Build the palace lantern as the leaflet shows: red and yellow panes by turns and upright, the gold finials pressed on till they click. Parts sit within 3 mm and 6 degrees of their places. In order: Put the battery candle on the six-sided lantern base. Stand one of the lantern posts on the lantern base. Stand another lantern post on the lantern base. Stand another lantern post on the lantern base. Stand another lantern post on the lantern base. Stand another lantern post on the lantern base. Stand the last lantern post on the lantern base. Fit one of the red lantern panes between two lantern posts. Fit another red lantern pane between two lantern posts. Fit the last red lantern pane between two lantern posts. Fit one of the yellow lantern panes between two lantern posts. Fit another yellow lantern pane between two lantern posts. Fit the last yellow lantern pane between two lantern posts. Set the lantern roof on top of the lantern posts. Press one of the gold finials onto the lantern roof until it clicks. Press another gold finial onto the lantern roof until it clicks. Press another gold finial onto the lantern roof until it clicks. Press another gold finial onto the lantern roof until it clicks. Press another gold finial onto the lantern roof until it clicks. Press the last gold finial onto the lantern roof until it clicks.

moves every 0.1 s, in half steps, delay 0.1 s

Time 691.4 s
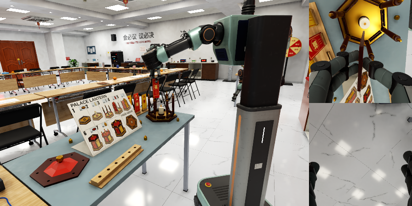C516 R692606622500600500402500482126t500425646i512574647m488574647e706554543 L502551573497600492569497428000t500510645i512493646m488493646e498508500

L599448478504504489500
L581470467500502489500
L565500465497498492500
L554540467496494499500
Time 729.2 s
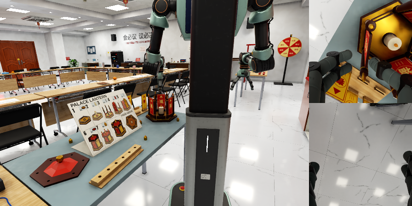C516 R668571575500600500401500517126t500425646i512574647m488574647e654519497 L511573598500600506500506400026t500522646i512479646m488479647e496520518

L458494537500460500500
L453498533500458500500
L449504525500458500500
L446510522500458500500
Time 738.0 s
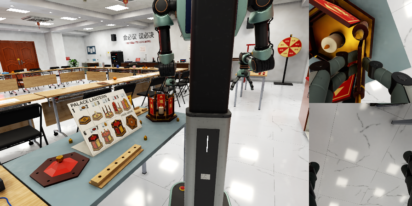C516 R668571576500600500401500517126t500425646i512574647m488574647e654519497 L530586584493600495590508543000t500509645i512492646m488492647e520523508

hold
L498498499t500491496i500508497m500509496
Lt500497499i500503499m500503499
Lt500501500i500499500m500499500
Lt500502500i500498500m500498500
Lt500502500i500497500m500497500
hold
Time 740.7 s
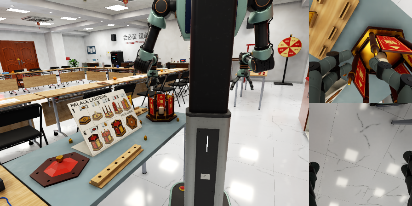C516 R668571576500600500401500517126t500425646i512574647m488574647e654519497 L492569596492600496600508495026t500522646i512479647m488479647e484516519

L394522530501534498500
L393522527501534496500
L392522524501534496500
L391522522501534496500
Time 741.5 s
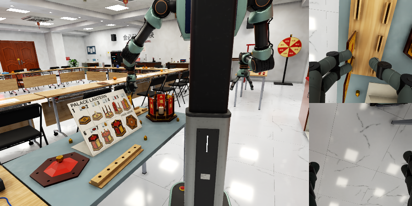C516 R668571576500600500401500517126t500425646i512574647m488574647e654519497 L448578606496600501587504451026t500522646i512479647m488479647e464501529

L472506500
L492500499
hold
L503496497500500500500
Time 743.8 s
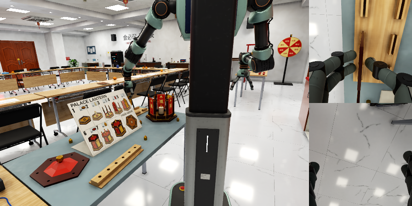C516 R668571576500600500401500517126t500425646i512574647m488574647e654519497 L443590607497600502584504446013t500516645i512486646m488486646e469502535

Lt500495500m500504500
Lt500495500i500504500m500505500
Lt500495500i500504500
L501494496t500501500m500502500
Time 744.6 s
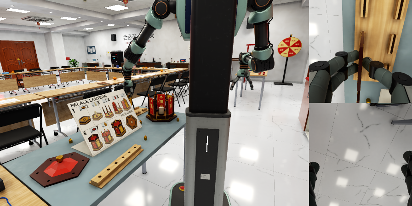C516 R668571576500600500401500517126t500425646i512574647m488574647e654519497 L443587607496600502584504446002t500510645i512491646m488491647e467501534

L544474485i500510496m500510496
L573480477499502504500
L597488467t500487494
L608490460499500504500
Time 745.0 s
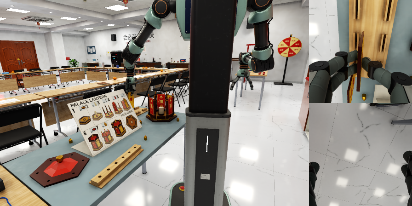C516 R668571576500600500401500517126t500425646i512574647m488574647e654519497 L451582605495600502583505445000t500508645i512491646m488491646e465503527

L609492457501500503500
L605494455503500503500
L602494452
L598492452502498501500
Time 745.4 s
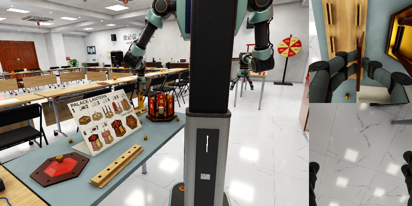C516 R668571576500600500401500517126t500425646i512574647m488574647e654519497 L473580597492600503583508445000t500508645i512491646m488491646e470509517

L577492461504498500500
L554494472
L528498483
hold
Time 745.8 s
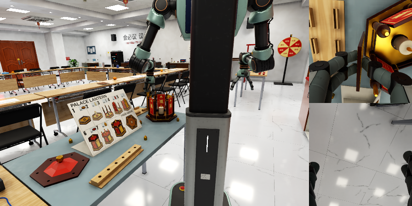C516 R668571576500600500401500517126t500425646i512574647m488574647e654519497 L489579589491600505584510446000t500508645i512491646m488491646e478515508

hold
L498498499
hold
hold
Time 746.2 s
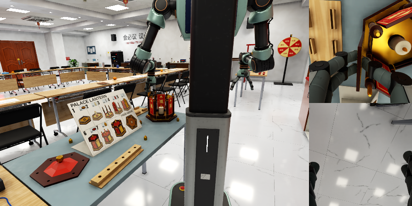C516 R668571576500600500401500517126t500425646i512574647m488574647e654519497 L491579589492600505584509446000t500508645i512491646m488491646e479515508

L509498493
L517500489499500497500
L521502485
L520502486499500497500
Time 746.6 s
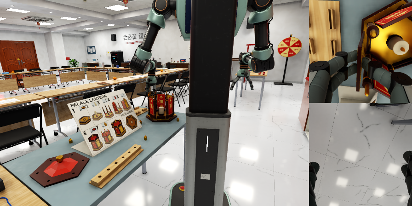C516 R668571576500600500401500517126t500425646i512574647m488574647e654519497 L492579588492600505584509446000t500508645i512491646m488491646e480516507

L513504490
L504506495
L501508498
L500508500
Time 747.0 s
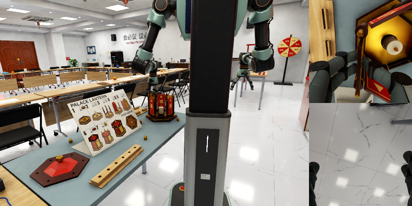C516 R668571576500600500401500517126t500425646i512574647m488574647e654519497 L495581586493600504584508446000t500508645i512491646m488491646e482517506

L500510500
L499514497
L499520497
L501522498
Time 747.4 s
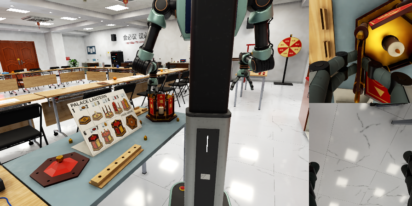C516 R668571576500600500401500517126t500425646i512574647m488574647e654519497 L495583586493600504584508446000t500508645i512491646m488491646e483517506

L501516498
hold
hold
hold
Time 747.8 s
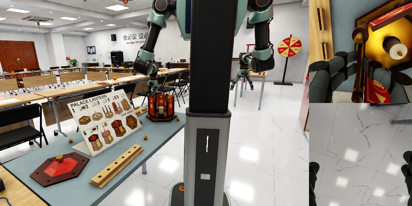C516 R668571576500600500401500517126t500425646i512574647m488574647e654519497 L495587586493600504584508446000t500508645i512491646m488491646e484518506

L499498497t500490495i500509496m500509496
Lt500496498i500504498m500504498
Lt500501500i500499500m500499500
Lt500502500i500498500m500498500
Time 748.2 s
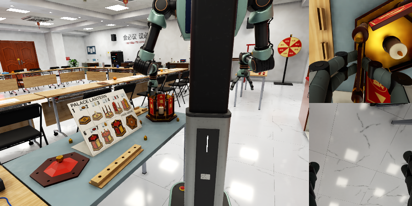C516 R668571576500600500401500517126t500425646i512574647m488574647e654519497 L495587586493600504584508446000t500509645i512491646m488491646e484518506

Lt500502500i500497500m500497500
hold
hold
Lt500502500
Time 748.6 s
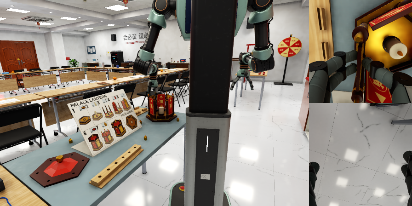C516 R668571576500600500401500517126t500425646i512574647m488574647e654519497 L495586586493600504584508446005t500511645i512489646m488489646e484518506

hold
Lt500502500
hold
hold
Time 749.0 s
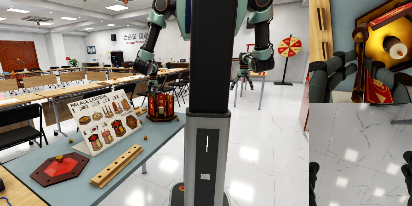C516 R668571576500600500401500517126t500425646i512574647m488574647e654519497 L495587586493600504584508446008t500513645i512488646m488488646e484518506

L501500498
hold
hold
hold
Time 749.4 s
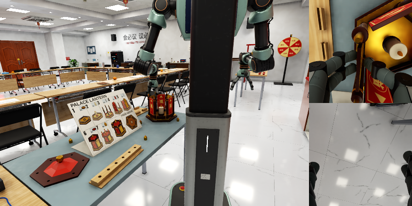C516 R668571576500600500401500517126t500425646i512574647m488574647e654519497 L495587586493600504584508446009t500513645i512488646m488488646e485518506

hold
hold
L499476497t500505500i500495500m500495500
L499452497t500509500i500491500m500491500
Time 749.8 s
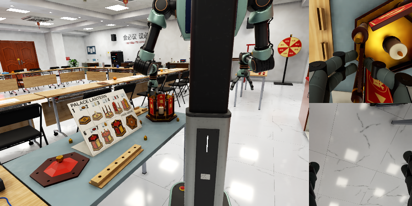C516 R668571576500600500401500517126t500425646i512574647m488574647e654519497 L495587586493600504584508446009t500513645i512488646m488488646e485518506

L499442497
L496448499
L480460501498500499500
L457476505496502499500
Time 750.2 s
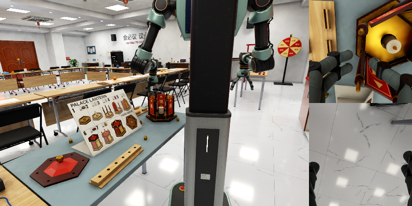C516 R668571576500600500401500517126t500425646i512574647m488574647e654519497 L495577586493600504584508446025t500522645i512480646m488480646e480516506

L428490508496504499500
L405502508496504499500
L391506505
L387508503497502501500
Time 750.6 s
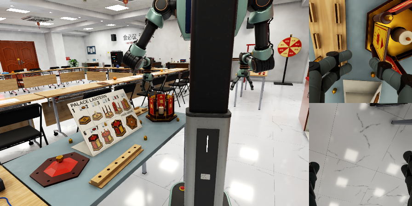C516 R668571576500600500401500517126t500425646i512574647m488574647e654519497 L482574588494600502583506444026t500522645i512479646m488479646e467508509

L392508501498502499500
L391508498498500499500
L390506496
L391506494501498498500
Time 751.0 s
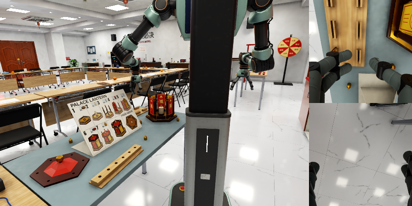C516 R668571576500600500401500517126t500425646i512574647m488574647e654519497 L459576588495600500582504443026t500522645i512479646m488479646e454496512

L393506493503496499500
L401506489504496500500
L421506488504496500500
L444506489
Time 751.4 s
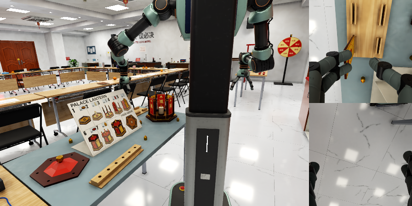C516 R668571576500600500401500517126t500425646i512574647m488574647e654519497 L437578587496600501583504445026t500522645i512479646m488479646e448488513

L474502494
L493498497502500501500
hold
hold
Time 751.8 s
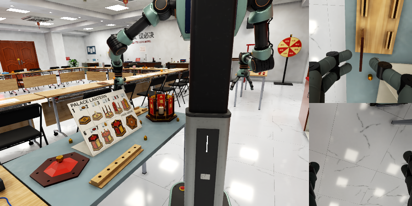C516 R668571576500600500401500517126t500425646i512574647m488574647e654519497 L429579586496600502584504446026t500522645i512479646m488479646e448487514

hold
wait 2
L503498497
hold
hold
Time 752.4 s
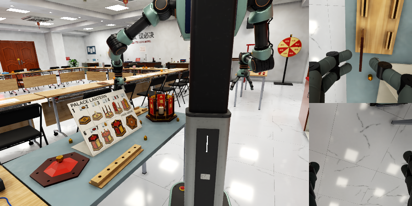C516 R668571576500600500401500517126t500425646i512574647m488574647e654519497 L429579586496600502584504446026t500522645i512479646m488479646e447487514

hold
L501524498t500495500i500504500m500505500
L500548500
L504554501i500504500
L502540501t500496500i500504500m500504500
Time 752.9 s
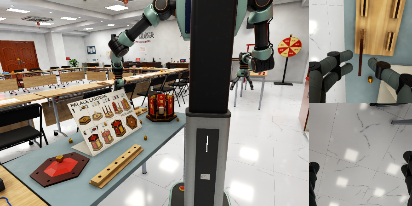C516 R668571576500600500401500517126t500425646i512574647m488574647e654519497 L429585586497600502584504446021t500519645i512481646m488482647e451491515

L503524497t500497499i500502499m500502499
L501506496t500498500i500502500m500502500
Lt500497499i500502499m500503499
Lt500492497i500506498m500506498
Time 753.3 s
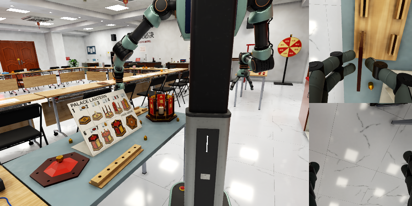C516 R668571576500600500401500517126t500425646i512574647m488574647e654519497 L430590586496600502584504446014t500515645i512484646m488485646e455496517

Lt500499500i500500501m500501500
Lt500496499i500503500m500503500
L500498500t500505502i500498502m500497502
L498496499
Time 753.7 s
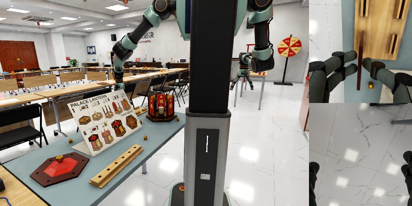C516 R668571576500600500401500517126t500425646i512574647m488574647e654519497 L429590586496600502584504446007t500512644i512487646m488488646e455495517

hold
Li500499500
Lm500499500
hold
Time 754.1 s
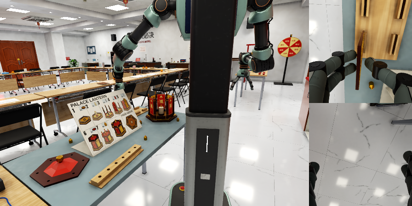C516 R668571576500600500401500517126t500425646i512574647m488574647e654519497 L429590586496600502584504446012t500515645i512486647m488486647e455495517

Lt500496500i500505500m500506500
L503500499m500506500
Lt500495500i500505500
Lt500496500i500505500m500506500
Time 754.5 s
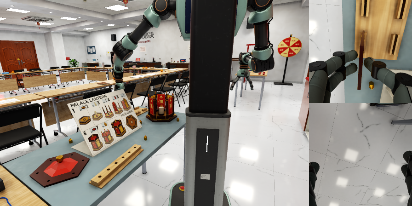C516 R668571576500600500401500517126t500425646i512574647m488574647e654519497 L429590586496600502584504446007t500513645i512488647m488489647e455495518

L501498496t500496500i500505500m500505500
Lt500499500i500503500m500502499
L501494498t500494497i500504498m500505497
L501480498t500489495i500507496m500508496
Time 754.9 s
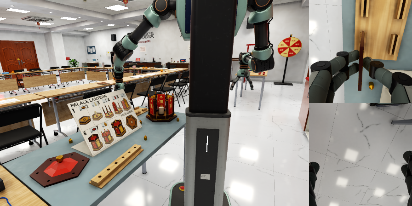C516 R668571576500600500401500517126t500425646i512574647m488574647e654519497 L429590586496600502584505446002t500511646i512492647m488492648e455496517

L501464498t500485493i500510495m500511495
L507458494499504502500t500486493
L517464489497508501500m500511495
L540472479495518502500
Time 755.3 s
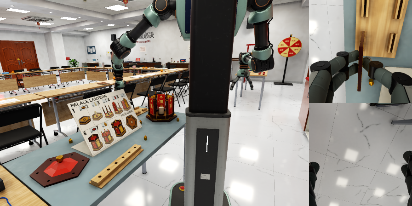C516 R668571576500600500401500517126t500425646i512574647m488574647e654519497 L429586586496600502584505446000t500510645i512492647m488493647e451492515

L559480469494528504500t500487494i500510495
L575486461494536504500
L579490456494536504500
L583492451494538504500
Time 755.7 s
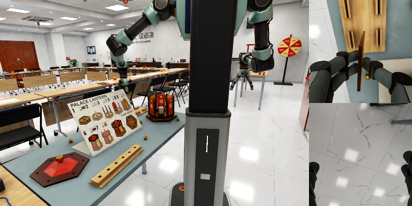C516 R668571576500600500401500517126t500425646i512574647m488574647e654519497 L440581581493600500572505431000t500509645i512492646m488493647e448488509

L585492447495538502500
L589492442497538503500
L589490438497538503500
L590488434497538503500
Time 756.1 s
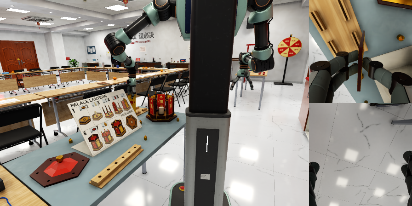C516 R668571576500600500401500517126t500425646i512574647m488574647e654519497 L455580572491600498554504416000t500509645i512492646m488493647e447487502

L589484432499538502500
L588482429499534502500
L587480426500532500500
L588478427501530498500
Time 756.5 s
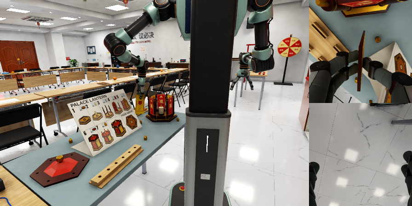C516 R668571576500600500401500517126t500425646i512574647m488574647e654519498 L473578559488599501530504405000t500509645i512492646m488493647e450489491

L587480435502528494500
L596486452504526491500
L598496474505522487500
L588510500507518488500
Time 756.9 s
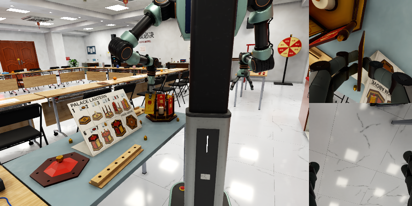C516 R668571576500600500401500517126t500425646i512574647m488574647e654519498 L494574545491600505507505400000t500509645i512492646m488493647e462496474

L573522516506514490500
L548528525503510493500
L525528523500506496500
L509518514501504498500
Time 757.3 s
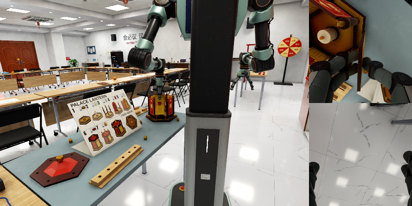C516 R668571576500600500401500517126t500425646i512574647m488574647e654519498 L509577547499600509497509400000t500509645i512492646m488493647e485508467

hold
hold
hold
hold
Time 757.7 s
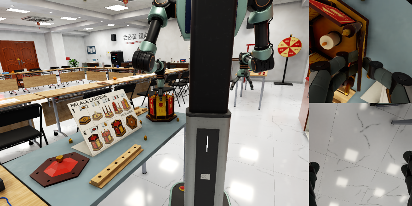C516 R668571576500600500401500517126t500425646i512574647m488574647e654519498 L511580549500600509495509401000t500509645i512492646m488493647e488510469

hold
L498500499
hold
hold
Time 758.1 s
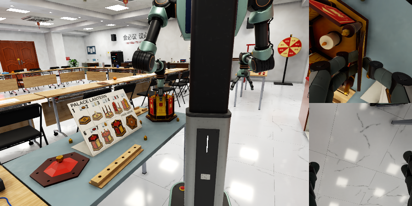C516 R668571576500600500401500517126t500425646i512574647m488574647e654519498 L511580549500600509495509401000t500509645i512492646m488493647e488510469

hold
L501500509498500499500
L501500520
L501500526497502501500
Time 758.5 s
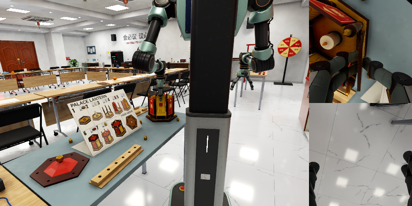C516 R668571576500600500401500517126t500425646i512574647m488574647e654519498 L511580551500600509495509400000t500509645i512492646m488493647e488510469

L500502522497502501500
L501504513
L501506503
L499504497
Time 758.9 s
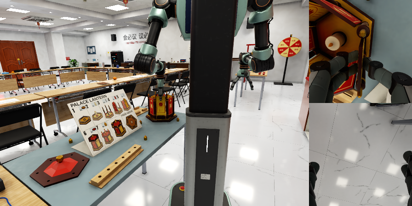C516 R668571576500600500401500517126t500425646i512574647m488574647e654519498 L511581555500600507494507400000t500509645i512492646m488493647e489513474

hold
L499500497
hold
hold
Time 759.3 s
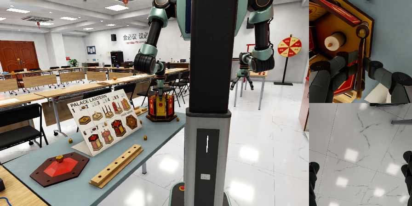C516 R668571576500600500401500517126t500425646i512574647m488574647e654519498 L511581555500600507494507400000t500509645i512492646m488493647e489513474

hold
L501500498
L499502497500502500500
L499504497
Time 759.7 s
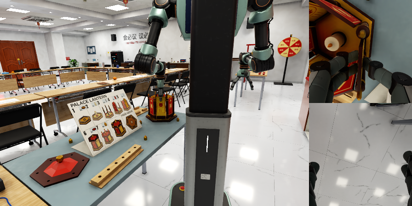C516 R668571576500600500401500517126t500425646i512574647m488574647e654519498 L511582555500600507494507400000t500509645i512492646m488493647e489513474

L498508499
L501514498
L501522498
L501524498
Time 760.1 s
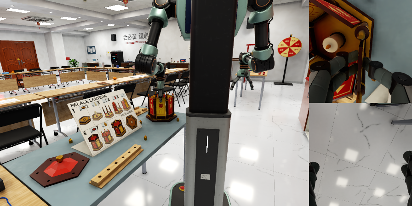C516 R668571576500600500401500517126t500425646i512574647m488574647e654519498 L511584555500600507493507400000t500509645i512492646m488493647e490513475

L499516497
hold
hold
hold
L498500499t500493497i500505498m500506497
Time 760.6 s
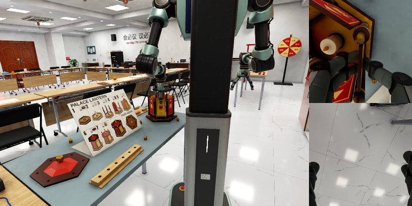C516 R668571576500600500401500517126t500425646i512574647m488574647e654519498 L511587555500600507493507400000t500509645i512492646m488493647e491514475

Lt500501500i500501500m500501500
Lt500502500i500499500m500499500
L499500497t500503500i500497500m500497500
hold
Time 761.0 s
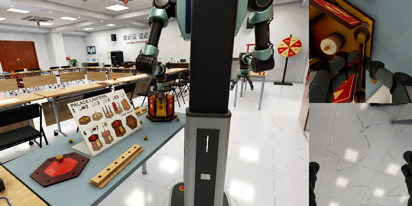C516 R668571576500600500401500517126t500425646i512574647m488574647e654519498 L511587555500600507493507400003t500512645i512491646m488492647e491514475

hold
Lm500497500
Li500499500m500498500
L501494498t500504500i500495500m500495500
L499472497t500509500i500490500m500491500
L499450497
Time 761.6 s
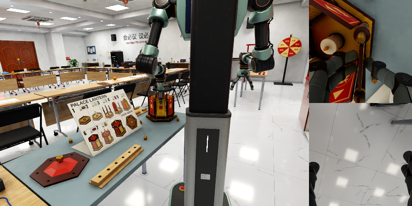C516 R668571576500600500401500517126t500425646i512574647m488574647e654519498 L511586555500600507494507400011t500515645i512487646m488486647e491514475

L498442499500498500500
L497448503500494500500
L492464514498484499500
L487476527498476499500
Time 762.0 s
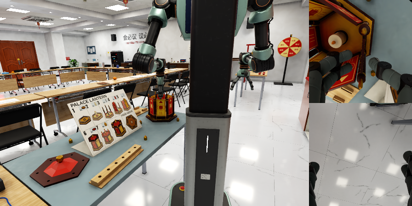C516 R668571576500600500401500517126t500425646i512574647m488574647e654519498 L510575555500600507496507400025t500522645i512479646m488479647e487512475

L483488538500466500500
L481494544500462500500
L480498546500460500500
L481498544500458500500
